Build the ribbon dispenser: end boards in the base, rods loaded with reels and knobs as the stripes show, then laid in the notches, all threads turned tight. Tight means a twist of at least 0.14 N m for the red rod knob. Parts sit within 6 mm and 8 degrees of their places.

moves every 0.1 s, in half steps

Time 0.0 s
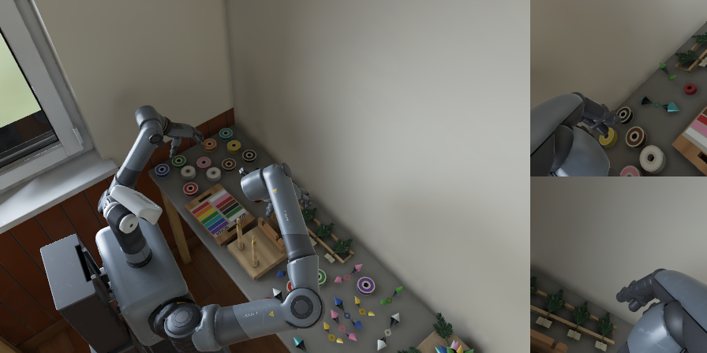C552 R510793450499600500588501547096t517487622i529606624m506607625r482607621e517761354 L424814530501600500412501453096t517513622i529394623m506393625r482393621e359836484

hold
R500498500t500506502i499494501m500494500r501494500
Rt500511502i499489501m500488500r501488500
R500496500t500512501i499489501m500488500r501488500
Rt500512500i499488500m500488500r501489500
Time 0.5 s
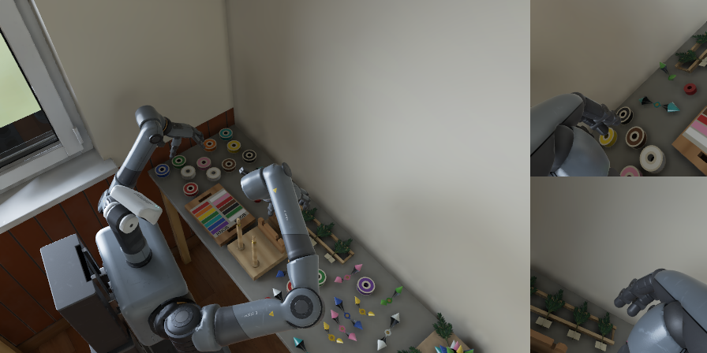C552 R510793450499600500588501547086t517495624i528597625m506598625r483598621e517761354 L424814530501600500412501453096t517513622i529394623m506393625r482393621e359836484

Rt500510500i499488500m500488500r501488500
Rt500511500i499489500m500488500r501488500
Rt500513500i499489500m500488500r501488500
Rt500511500i499488500m500488500r501488500
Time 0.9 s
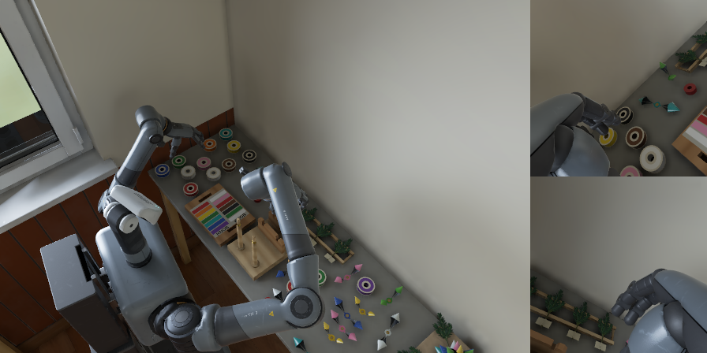C552 R510793450499600500588501547054t517511624i527581625m506582625r484582621e517761354 L424814530501600500412501453096t517513622i529394623m506393625r482393621e359836484

Rt500510500i499489500m500489500r501489500
Rt500508500i499494500m500495500r500495500
Rt500502500i500497500m500496500r500497500
Rt500503500
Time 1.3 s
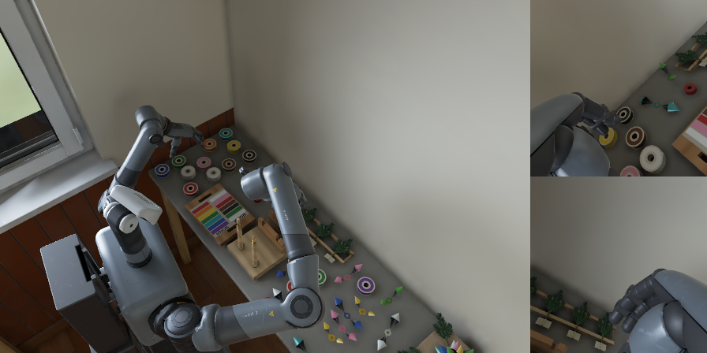C552 R510793450499600500588501547034t517521624i526571625m506572625r485572621e517761354 L424814530501600500412501453096t517513622i529394623m506393625r482393621e359836484

R500494500t500505499i500496499m500497499e500494500 L500492500e500492500
R500480500t500502500i500499500m500499500e500480500 L500478500e500480500
R500464498e500466500 L500464500e500466500
R498454498i500502500e500456500 L498454498e502458502
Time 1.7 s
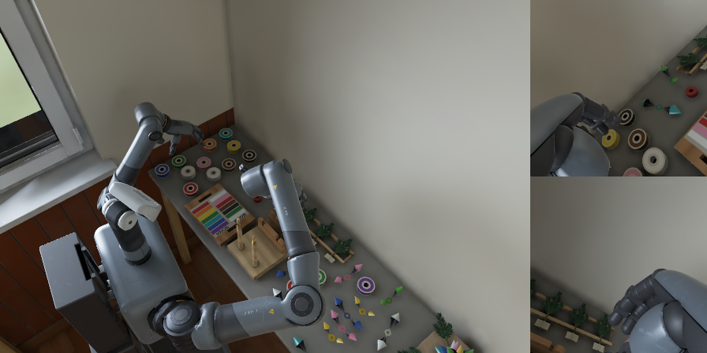C552 R510788450499600500588501547030t517523624i526570625m506570625r485571621e517756354 L424809530501600500412501453096t517513622i529394623m506393625r482393621e359831485

R498448500e498452500 L498448498e501454506
R500450500e498456500 L500452500e501456506
R500458500e500460500 L500458500e500460502
R500464500e500462500 L500462500e500462498
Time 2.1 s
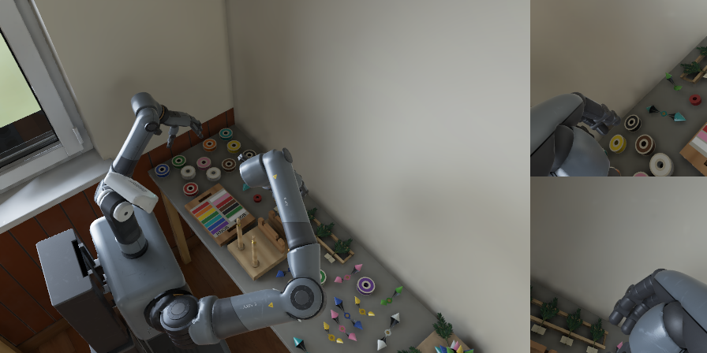C552 R510777450499600500588501547031t517523624i526571624m506570625r485571621e517747354 L424799530501600500412501453096t517513622i529394623m506393625r482393621e359821486

R500464500e500462500 L500462500e498460498
R500460500e500460500 L500462500e498460498
R500460500e500460500 L500462500e500460498
R500464500e500462498 L500466500e499462496
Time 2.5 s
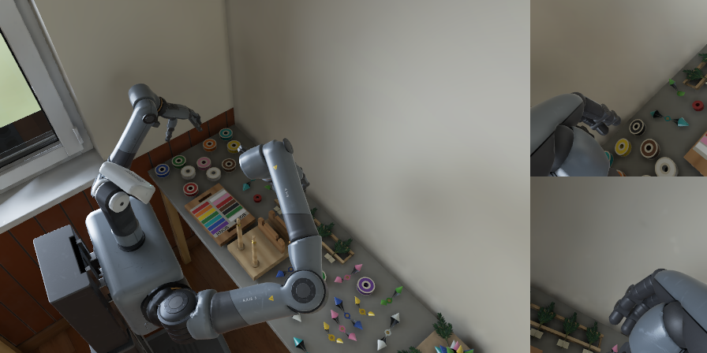C552 R510769450499600500588501547031t517523624i526571624m506570625r485571621e517738354 L424790530501600500412501453096t517513622i529394623m506393625r482393621e359812486

R500476500e502470498 L500476500e497470491
Le497486493
hold
hold
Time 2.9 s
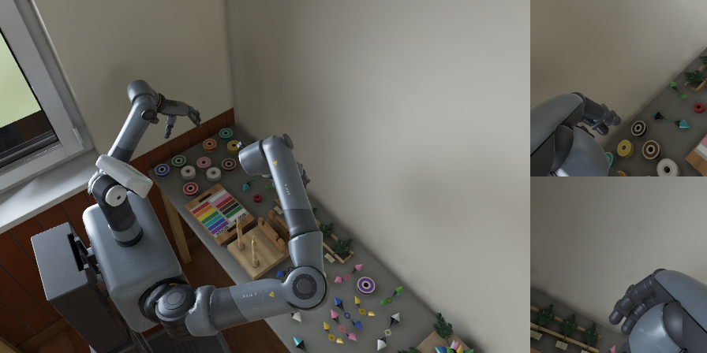C552 R510766450499600500588501547031t517523624i526571624m506570625r485571621e517734354 L424787530501600500412500453096t517513622i529394623m506393625r482393621e359809484

R500498500
hold
hold
R498500500502500502500 L500498498
R491504503505502507500
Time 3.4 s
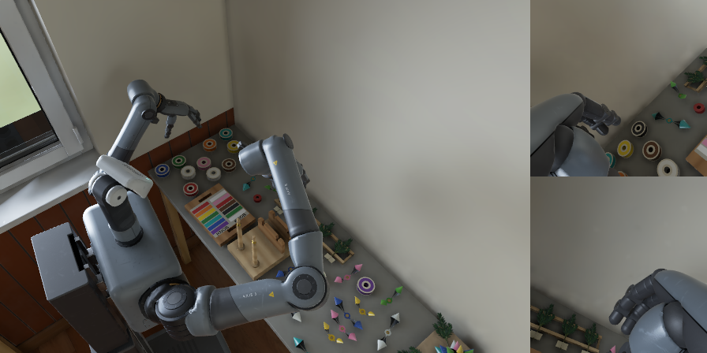C552 R510766450498600500588501547031t517523624i526571624m506570625r485571621e517734354 L424787530501600500412501453096t517513622i529394623m506393625r482393621e359809484

R483508507508504511500e500498498
R474510512511506518500e501498496
R465512515516508525500e501502492
R459514516519510533500e502504488
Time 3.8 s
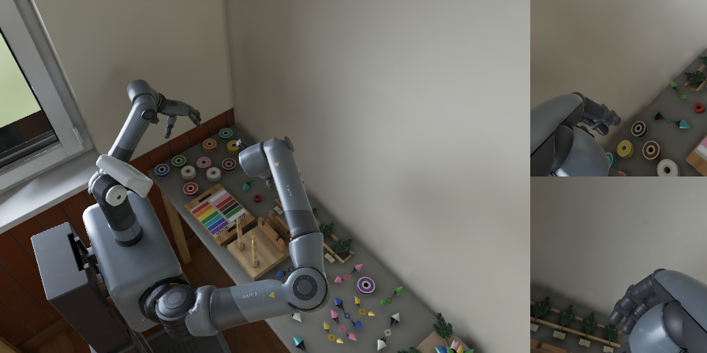C552 R504768453485598510590509544031t517523624i526571624m506570625r485571621e517734353 L424787530501600500412501453096t517513622i529394623m506393625r482393621e359809484

R451512519520514540500e502502490
R444510522523520548500e502504490
R438504523524526556500e502506488
R434498522523532564500e502506486
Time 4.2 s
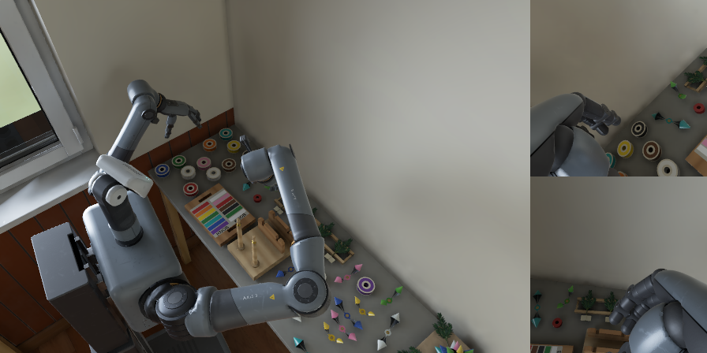C552 R490770458456584530588534534031t517523624i526571624m506570625r485571621e517735351 L424787530501600500412501453096t517513622i529394623m506393625r482393621e359808484

R434490522519536574500e502506484
R438480523518542582500e503510482
R446472524515550589500e501508482
R456464524508556596500e501506480
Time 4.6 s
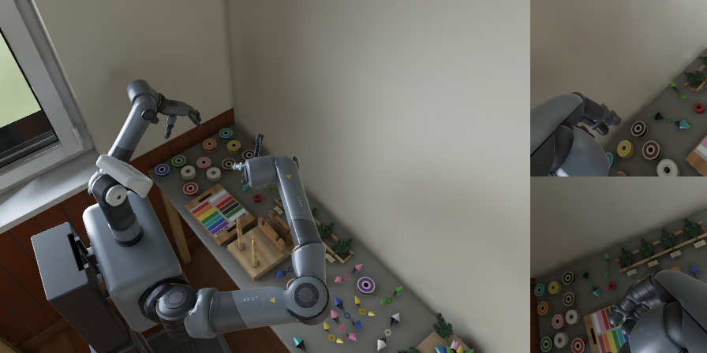C552 R476764465431542559561578516031t517523624i526571624m506570625r485571621e518736348 L424787530501600500412501453096t517513622i529394623m506393625r482393621e359809484

R472456524502560604500e501508480
R490456527497564611500e501510482
R512458526490568616500e501512480
R533464525486570619500e501512478
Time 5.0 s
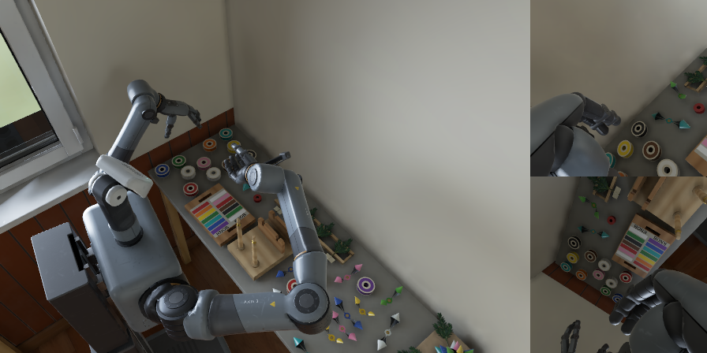C552 R474753472455494589486599500031t517523624i526571624m506570625r485571621e518738344 L424787530501600500412501453096t517513622i529394623m506393625r482393621e359809484

R553474522483572623500e499508478
R570488519481572627500e499510478
R583504513478572628500e499512480
R592522506478572628500e499512480
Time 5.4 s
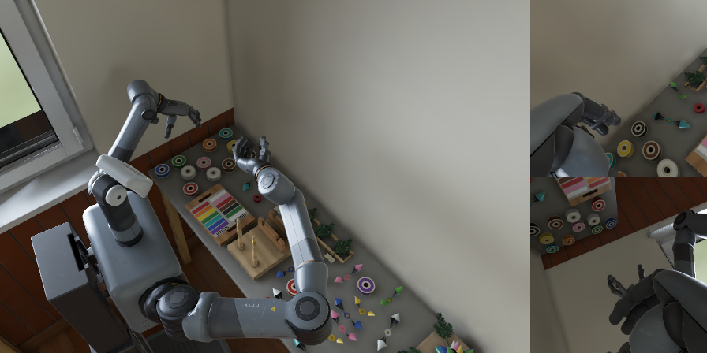C552 R488750476512492599419557514031t517523624i526571624m506570625r485571621e518740339 L424787530501600500412501453096t517513622i529394623m506393625r482393621e359809484

R597540499481572627500
R601556489481574623500
R596568478482576619500
R592578467485576613500e497506479
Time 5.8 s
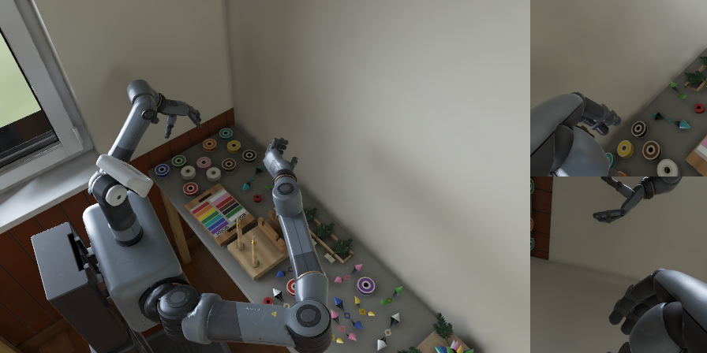C552 R514764473551547572431472567031t517523624i526571624m506570625r485571621e517741335 L424787530501600500412501453096t517513622i529394623m506393625r482393621e359808484

R581586460488576605500e497506479
R574590451491576596500e497508481
R565592445493576588500e497504481
R553590441492572578500e496502483
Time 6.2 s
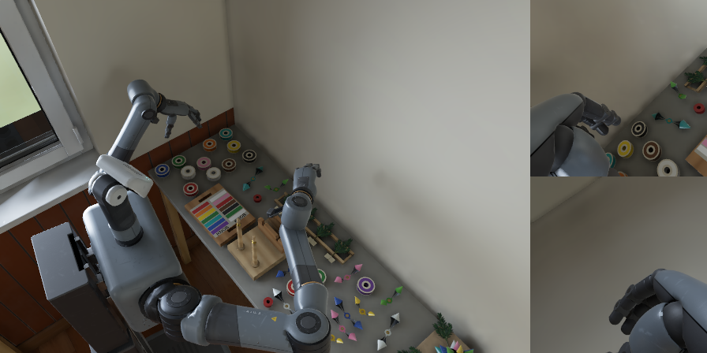C552 R530785461532585542510453588031t517523624i526571624m506570625r485571621e516743331 L424787530501600500412501453096t517513622i529394623m506393625r482393621e359809484

R544586438492570568500e498506490
R534580438491566559500e498502486
R525570439492560549500e497502491
R519562442492552539500e497502493
